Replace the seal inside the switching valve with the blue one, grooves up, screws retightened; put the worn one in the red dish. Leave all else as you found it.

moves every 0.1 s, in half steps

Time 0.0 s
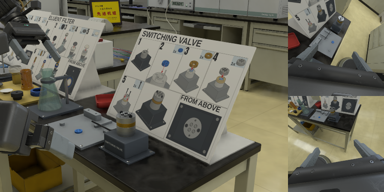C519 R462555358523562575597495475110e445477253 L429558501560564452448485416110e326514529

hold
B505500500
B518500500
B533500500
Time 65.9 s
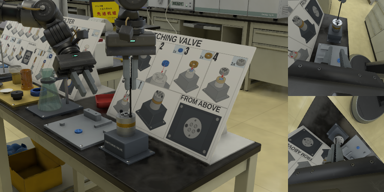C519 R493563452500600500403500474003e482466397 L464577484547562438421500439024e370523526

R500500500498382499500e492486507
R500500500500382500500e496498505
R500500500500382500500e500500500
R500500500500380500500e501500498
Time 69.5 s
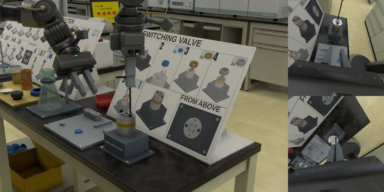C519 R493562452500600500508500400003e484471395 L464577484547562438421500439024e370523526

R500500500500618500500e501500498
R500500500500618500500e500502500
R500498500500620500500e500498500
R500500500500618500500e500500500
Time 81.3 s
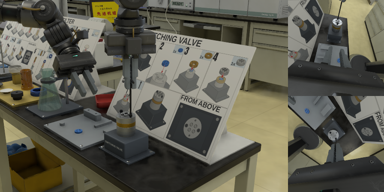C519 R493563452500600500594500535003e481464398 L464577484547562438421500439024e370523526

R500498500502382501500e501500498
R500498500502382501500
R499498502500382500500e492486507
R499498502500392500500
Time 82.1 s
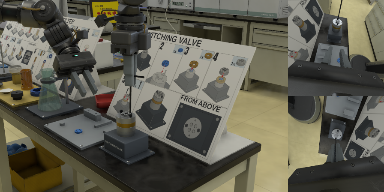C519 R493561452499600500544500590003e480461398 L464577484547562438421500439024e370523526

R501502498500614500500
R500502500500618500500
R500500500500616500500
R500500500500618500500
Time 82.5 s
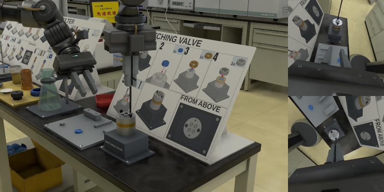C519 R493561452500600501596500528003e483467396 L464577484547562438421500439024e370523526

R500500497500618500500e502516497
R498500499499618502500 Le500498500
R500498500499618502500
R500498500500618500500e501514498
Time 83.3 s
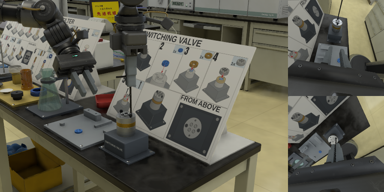C519 R493561452500600501519500402003e484471395 L464577484547562438421500439024e370523526

R499500502500618500500e498496503
R498500499499620502500e499502502
R498500499499620502500e498500503
R501500498500618500500e501498498
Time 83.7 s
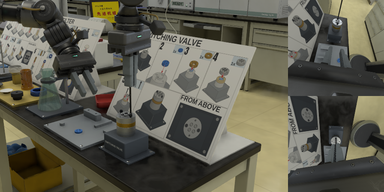C519 R493561452500600500439500421003e484471395 L464577484547562438421500439024e370524526

R500500500500616500500e500500500
R498500499500616500500e501498498
R500498500500618500500e500502500
R500500500500618500500e500504500
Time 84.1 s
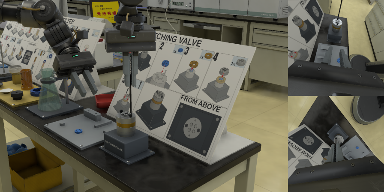C519 R493561452500600500400500491003e484471395 L464577484547562438421500439024e370523526

R500500500499618502500e502500501
R500500500500616500500e499500502
R500498500500602500500e500498500
R498500499500584500500
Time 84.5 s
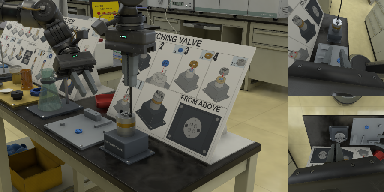C519 R493561452500600500422500563003e484471395 L464577484547562438421500439024e370523526

R500498500500550500500
R501500498500520500500
hold
hold
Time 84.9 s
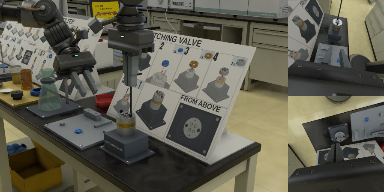C519 R493561452500600500433500574003e484472395 L464577484547562438421500439024e370523526

hold
R497502500
R497504500
R499504502
R500504500
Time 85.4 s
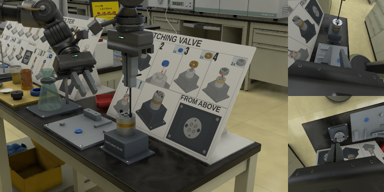C519 R493562452500600500432500574003e484473395 L464577484547562438421500439024e370523526

R500506500
R500506500
hold
hold
hold
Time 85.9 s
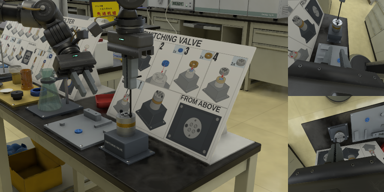C519 R493563452500600500432500574003e484473395 L464577484547562438421500439024e370523526

R500500500502462501500e497488500
R500500500502420501500
R500500500500394500500
R500500500500388500500
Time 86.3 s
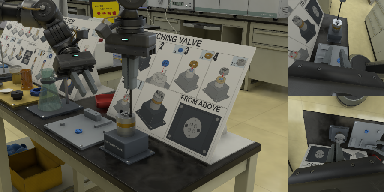C519 R493563452500600500407500537003e483470396 L464577484547562438421500439024e370523526

R500500500500382500500e490470510
R500500500500382500500
R500500500501382498500
R500500500501382498500e494484505
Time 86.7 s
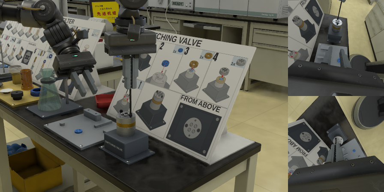C519 R493563452500600500410500456003e481465397 L464577484547562438421500439024e370523526

R500500500500382500500e498492499
R500500500500382500500e500502500
R500500500500382500500e501502498
R500500500501382498500e500498500
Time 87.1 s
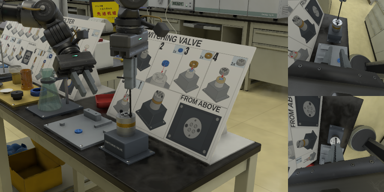C519 R493563452500600500472500404003e481464398 L464577484547562438421500439024e370523526

R500500500501382498500e500498500
R500500500500380500500e500500500
R500500500500382500500e501500498
R500500500500382500500e500500500
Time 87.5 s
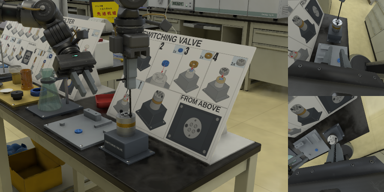C519 R493563452500600500553500415003e481464398 L464577484547562438421500439024e370523526

R500498500500382500500e500500500
R500498500502382501500e501500498
R500498500502382501500e501498498
R500498500502382501500e500498500
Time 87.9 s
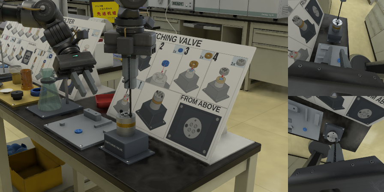C519 R493563452500600500598500482003e481463398 L464577484547562438421500439024e370523526

R500498500501382498500e501500498
R499498502501382498500e501500498
R499498502500382500500e501502498
R500498500502392501500e502498497
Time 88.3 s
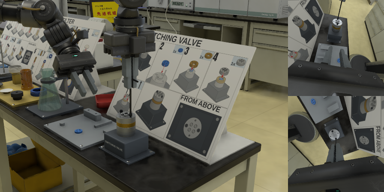C519 R493562452501600500580500560003e481463398 L464577484547562438421500439024e370523526

R500496500502438501500e506502492
R500490500500488500500
R500492500500508500500
R500494500500506500500
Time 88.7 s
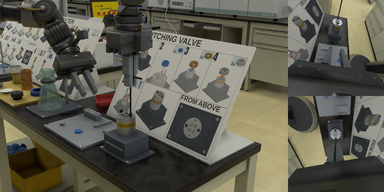C519 R493561452500600500563500578003e481463397 L464577484547562438421500439024e370523526

hold
hold
hold
R502490494503506502500
R504482488509512504500
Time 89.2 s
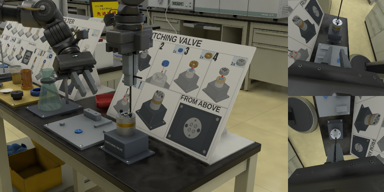C519 R493560452500600501564499576003e482463396 L464577484547562438421500439024e370523526

R510486477516520505500
R514500468521526509500 L501498496500500500504
R517508465523530510500 L511498486502498501500
R517508468523530510500 L525496474505494504513
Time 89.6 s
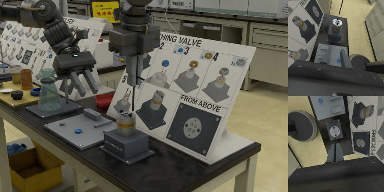C519 R495559446496599514577494564003e491464381 L464577484548563438421500439028e370524526

R516506469526530509500 L544494453508488509500
R517506468526530509500 L557490438510484510510
R518508466526530509500 L567486425513484510500
R518506466524530508500 L567486425514482511506
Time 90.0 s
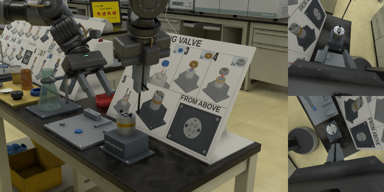C519 R499561440495595532589490545003e498469361 L475575472549569447427499432047e381524520

R518506466524530508500 L561488433511484511500
R517504468524530511500 L549492446508486509503
R517506468524530511500 L535492464506490505500
R519506469524530508500 L520496477505494504500
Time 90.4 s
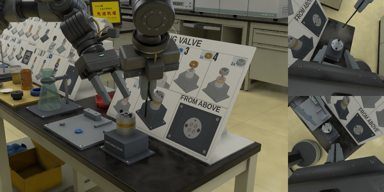C519 R503562433497587548597490523003e501476343 L486573461549576457434500425056e394522511

R520506467524530508500 L507498490
R520504467524530508500
R518504466524530508500
R518504466524528508500
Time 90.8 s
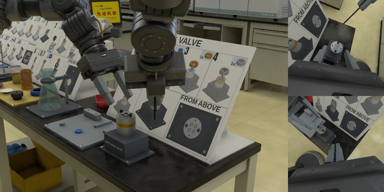C519 R507563427505578562600494500003e500484326 L487573459549577458435500424056e396521510

R517504471521526509500
R515504477518520506500
R507502488510512503500
hold
